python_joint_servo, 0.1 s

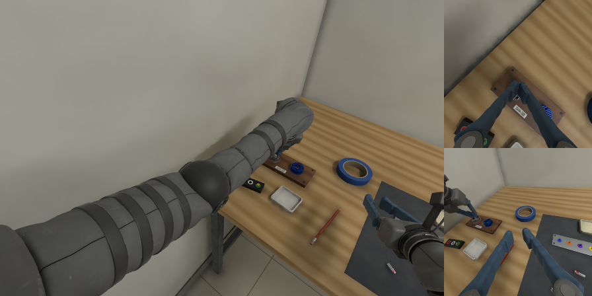R joints 85 57 -124 127 10 -71 -52, 563 -230 142, 87 13 -47, 14 -99 0, 22. L joints 57 -12 -25 35 23 -85 64, 768 42 58, 43 10 -90, 22 -98 0, 0. Camera 119 35 639, 69 23 -68, 33 -94 1
right.servo_j([1.480, 1.000, -2.168, 2.215, 0.173, -1.238, -0.911])
right.gripper.move(0.022)
left.servo_j([1.000, -0.218, -0.434, 0.619, 0.399, -1.487, 1.120])
left.gripper.move(0.000)

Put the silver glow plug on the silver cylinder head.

left.servo_j([1.001, -0.218, -0.437, 0.607, 0.396, -1.473, 1.117])
